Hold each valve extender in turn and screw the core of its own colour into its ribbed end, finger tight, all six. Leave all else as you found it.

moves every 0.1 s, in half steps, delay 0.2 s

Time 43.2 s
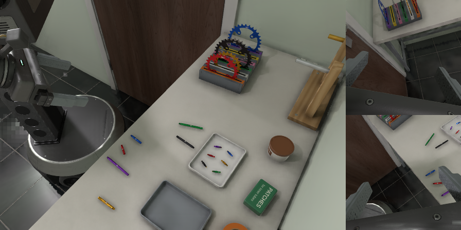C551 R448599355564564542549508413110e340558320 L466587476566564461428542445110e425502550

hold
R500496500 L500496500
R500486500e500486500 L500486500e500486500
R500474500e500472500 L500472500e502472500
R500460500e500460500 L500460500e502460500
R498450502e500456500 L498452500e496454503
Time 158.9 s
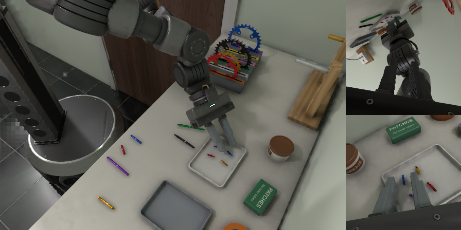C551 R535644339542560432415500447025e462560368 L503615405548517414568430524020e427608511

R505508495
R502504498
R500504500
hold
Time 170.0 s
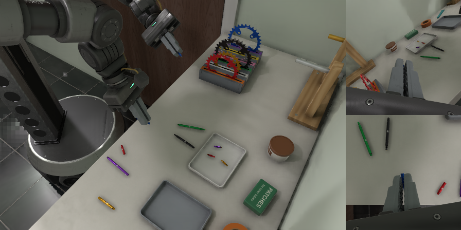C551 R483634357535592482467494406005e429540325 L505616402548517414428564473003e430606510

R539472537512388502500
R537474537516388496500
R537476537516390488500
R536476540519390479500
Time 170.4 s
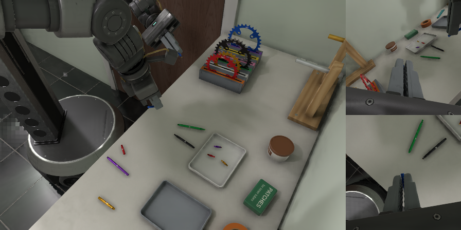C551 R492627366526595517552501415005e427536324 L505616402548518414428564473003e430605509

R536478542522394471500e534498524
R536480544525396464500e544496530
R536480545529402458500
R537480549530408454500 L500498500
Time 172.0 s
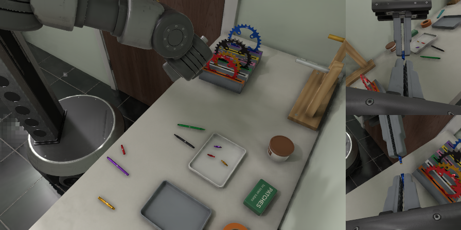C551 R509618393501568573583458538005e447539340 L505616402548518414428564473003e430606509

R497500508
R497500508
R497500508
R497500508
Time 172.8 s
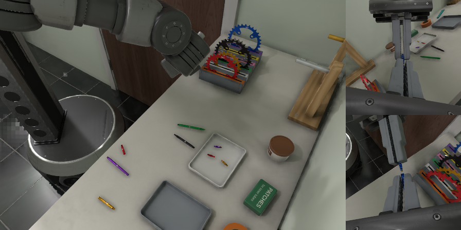C551 R508618397501568573583458538005e446539339 L505616402548518414428564473003e430606509

R497498508
R497498506
R497498506
R497498505
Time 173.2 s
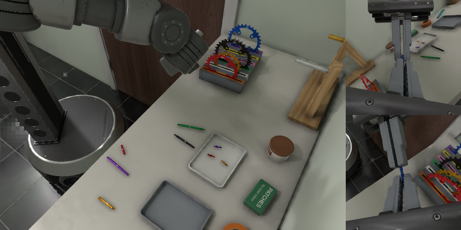C551 R508618398501568573583458538005e446539339 L505616402548518414428564473003e430606509

R497498505
hold
R499498504
hold
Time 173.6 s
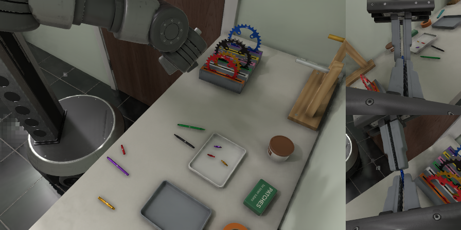C551 R507617399501568573583458538005e446538339 L505616402548518414428564473003e430606509

R497498506
R500500500 L500500500
hold
hold
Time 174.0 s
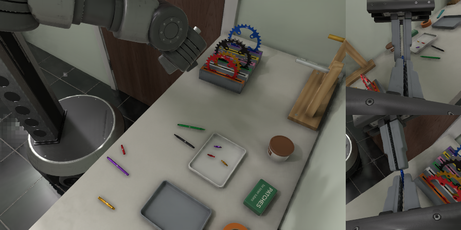C551 R507617399502569573583458538005e446538339 L504616402548517414428564473003e430606510

hold
hold
hold
L498502500524508456500
L496504499547518413500
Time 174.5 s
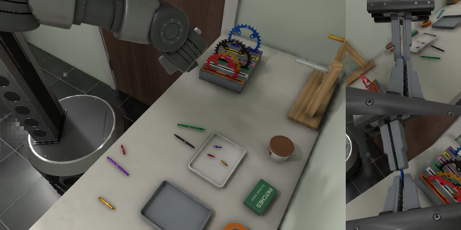C551 R507617399501568573583458538005e446538339 L505616402548518414428564473003e430606510

L498506498558522395500e543468531
L498506500558522395500
L498506502558522393500
L500506502558522393500e538456515
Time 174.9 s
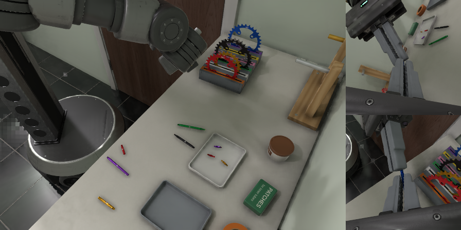C551 R507617399501568573583458538005e446538339 L504617402548518414485598511003e437600515

L500506502558522393500
L502506502560522393500e537448505
L505506503560522393500
L505502503558522393500e532448496
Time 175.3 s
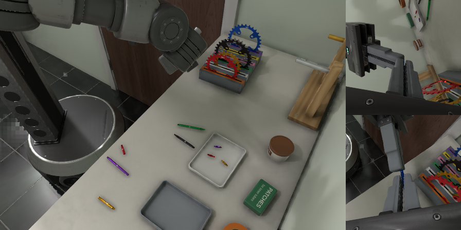C551 R507617399501568573583458538005e446538339 L504618402548517414551575543003e443594517

L505502503558522393500
L504500501560522391500e526446484
L504498501558520393500
L504496501558520395500
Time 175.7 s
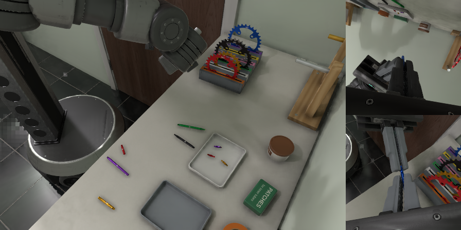C551 R507617399501568573583458538005e446538339 L505619403548517414588496548003e449583517

L504496501558522393500e511472488
L504494501558522391500e505486493
L502494502558522393500e502498502
L502492500560522391500e502494500
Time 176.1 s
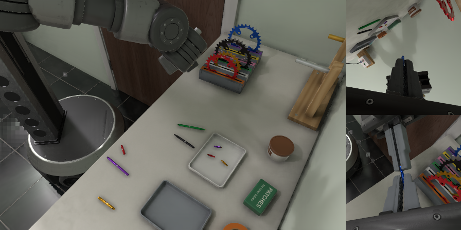C551 R507617399501568573583458538005e446538339 L506618403548517414559421517003e453574514

L500494498558522391500e500498500
L500494498558522391500e502498498
L498494498558522391500e502498500
L498494498558522391500e500498502
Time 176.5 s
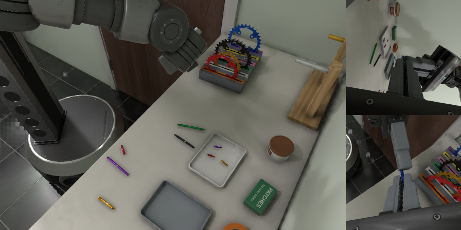C551 R507617399501568573583458538005e446538339 L507617403548517414486405473003e454573513

L495496497558522391500e498502502
L494496497558522393500e500500500
L494498497558522393500e500498500
L494500497558522393500e500500498
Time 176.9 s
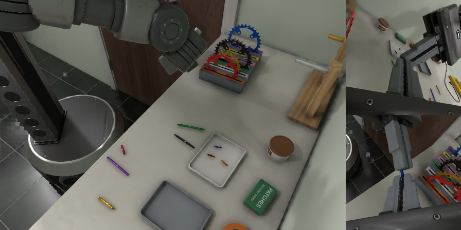C551 R507617399501568573583458538005e446538339 L506616402548518414419470449003e454573514

L494502497558522391500e498504498
L494502497555520398510e498502498
L496500499535512435500
L498500498515506474500
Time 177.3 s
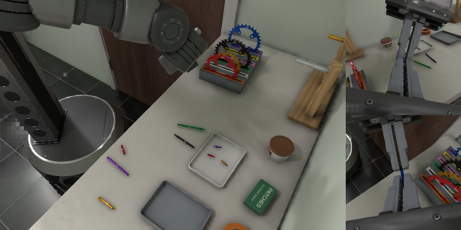C551 R507617399501568573583458538005e446538339 L505616402548517414422553467003e454573513

L500500500503502495500
hold
hold
L503502504
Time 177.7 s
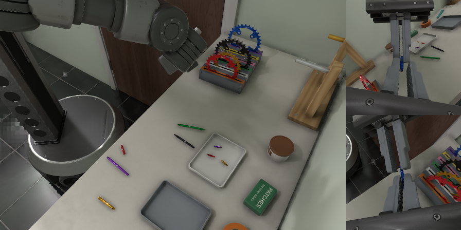C551 R507617399501568573583458538005e446538339 L505616401548517414428564473013e454572513

L505506505495498507500
L505506503476492544500
L502504502455484583500
L500500502445480602500
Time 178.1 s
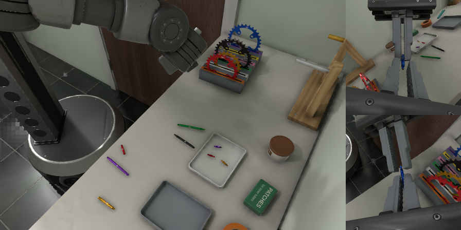C551 R507617399501568573583458538005e446538339 L505617402548517414422553467013e453575514

L498500502442478609500
L500498500442478607500
L500500500442478607500
L500500502442478607500
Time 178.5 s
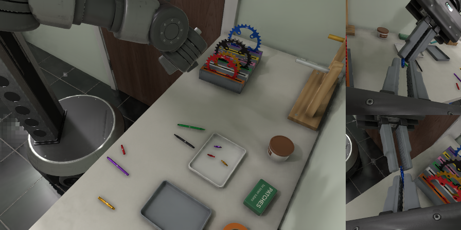C551 R507617399501568573583458538005e446538339 L505617402548518414420469449013e448586517

L500500502442478607500
L500500500442478607500
L500498500442478607500
L500498500442478607500
